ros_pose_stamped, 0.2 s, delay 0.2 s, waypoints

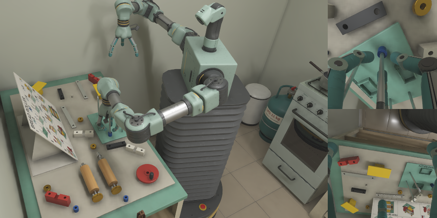R 399 -299 1099, 0 0 -100, 0 100 0, 142, tips 0 -82 147, 71 41 147, -71 41 147. L 486 94 894, 0 3 -100, 94 35 1, 30, tips 0 23 146, 21 -12 146, -19 -11 146. Base. Camera 480 1108 1847, -19 -75 -63, -98 17 9
right_pose: {position: {x: 0.3991, y: -0.2992, z: 1.0992}, orientation: {x: 0.000, y: -1.000, z: 0.000, w: 0.001}}
right_gripper: {position: 0.1421}
right_thumb: {thumb_x: 0.0000, thumb_y: -0.0818, thumb_z: 0.1467}
right_index: {index_x: 0.0707, index_y: 0.0408, index_z: 0.1467}
right_middle: {middle_x: -0.0707, middle_y: 0.0408, middle_z: 0.1467}
left_pose: {position: {x: 0.4857, y: 0.0943, z: 0.8938}, orientation: {x: -0.572, y: -0.820, z: -0.011, w: 0.009}}
left_gripper: {position: 0.0302}
left_thumb: {thumb_x: 0.0000, thumb_y: 0.0229, thumb_z: 0.1462}
left_index: {index_x: 0.0206, index_y: -0.0118, index_z: 0.1463}
left_middle: {middle_x: -0.0195, middle_y: -0.0115, middle_z: 0.1464}
base: {forward: 0.0000, left: 0.0000, turn_left: 0.000}

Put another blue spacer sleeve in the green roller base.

right_pose: {position: {x: 0.3993, y: -0.2988, z: 1.0997}, orientation: {x: 0.000, y: -1.000, z: 0.000, w: 0.001}}
left_pose: {position: {x: 0.4860, y: 0.0948, z: 0.9117}, orientation: {x: -0.572, y: -0.820, z: -0.009, w: 0.011}}
left_gripper: {position: 0.0316}
left_thumb: {thumb_x: 0.0000, thumb_y: 0.0240, thumb_z: 0.1462}
left_index: {index_x: 0.0210, index_y: -0.0123, index_z: 0.1463}
left_middle: {middle_x: -0.0198, middle_y: -0.0121, middle_z: 0.1464}
base: {forward: 0.0001, left: -0.0004, turn_left: 0.000}
